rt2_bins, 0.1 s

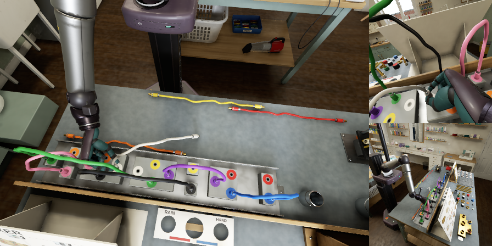R 677 -26 942, 31 68 -66, 91 -42 0, 3, tips 12 34 124, 16 59 125, 7 45 63, -11 43 56, -23 42 51. Base. Camera 751 219 1506, -41 -5 -91, -13 99 1

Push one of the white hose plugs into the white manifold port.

0 128 128 126 128 128 128 255 127 129 128 128 127 127 128 128 128 128 128 128 128 128 128 128 128 128
